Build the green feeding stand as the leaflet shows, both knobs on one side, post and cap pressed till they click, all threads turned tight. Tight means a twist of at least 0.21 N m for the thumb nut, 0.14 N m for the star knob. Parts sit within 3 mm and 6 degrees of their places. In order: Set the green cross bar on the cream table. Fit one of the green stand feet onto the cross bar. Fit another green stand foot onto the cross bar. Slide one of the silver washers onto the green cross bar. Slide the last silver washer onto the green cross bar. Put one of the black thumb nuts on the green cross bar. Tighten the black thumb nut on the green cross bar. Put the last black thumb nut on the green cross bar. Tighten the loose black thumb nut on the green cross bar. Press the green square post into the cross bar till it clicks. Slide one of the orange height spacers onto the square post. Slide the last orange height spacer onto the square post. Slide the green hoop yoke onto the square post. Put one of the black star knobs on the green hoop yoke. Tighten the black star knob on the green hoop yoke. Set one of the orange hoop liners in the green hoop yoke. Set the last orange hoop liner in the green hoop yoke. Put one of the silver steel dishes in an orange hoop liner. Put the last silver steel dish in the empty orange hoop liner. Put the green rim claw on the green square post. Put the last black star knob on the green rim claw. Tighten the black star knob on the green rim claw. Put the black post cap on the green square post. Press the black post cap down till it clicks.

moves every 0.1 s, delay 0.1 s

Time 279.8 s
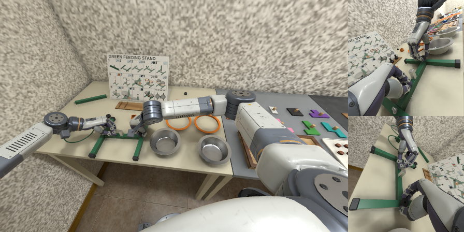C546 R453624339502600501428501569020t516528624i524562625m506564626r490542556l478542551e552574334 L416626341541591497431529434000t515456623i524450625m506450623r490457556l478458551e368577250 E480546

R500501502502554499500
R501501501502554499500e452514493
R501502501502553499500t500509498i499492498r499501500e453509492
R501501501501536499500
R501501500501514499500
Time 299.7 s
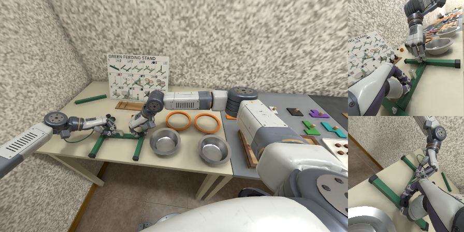C546 R453625339503600501400503507020t515527624i524560625m507563626r490540559l479540554e557569335 L416626341541591497431530434000t515456623i524450625m506450623r490457556l478458551e368577250 E480546

R500502501501543500500
R500502502501548500500t501509498r500501499l500501499
R500502502502552500500
R501502501502553500500
R501502501502554501500t500509498r500501499l500500499e457516494
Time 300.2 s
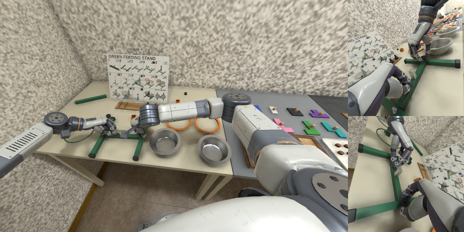C546 R453625339503600501442501581019t515527624i524561625m506563626r490542557l478542552e546578333 L416626341541591497431529434000t515456623i524450625m506450623r490457556l478458551e368577250 E480546

R500502501502554500500
R500501500501547500500e457508492
R500501500501526499500
hold
R501501500500501499500
